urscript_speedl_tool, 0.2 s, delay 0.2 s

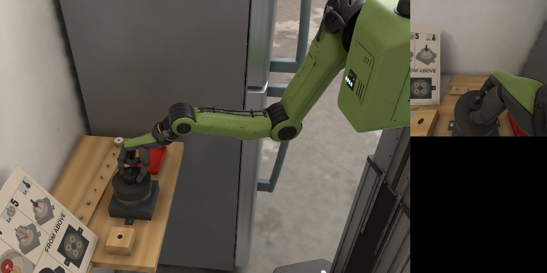R -212 834 816, -24 88 -42, -89 -3 45, 23, tips 15 21 125, 15 74 125, 6 44 74, -10 40 66. Camera 951, -1 65 76, 100 1 0

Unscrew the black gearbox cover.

speedl(in_tool([0.000, 0.000, 0.000, 0.00, 0.00, 0.00]), a=5)
rq_move(242)
set_thumb([0.005, 0.079, -0.026])
set_index([0.010, -0.071, -0.024])
set_middle([0.000, 0.000, -0.010])
set_ring([0.000, 0.000, -0.010])
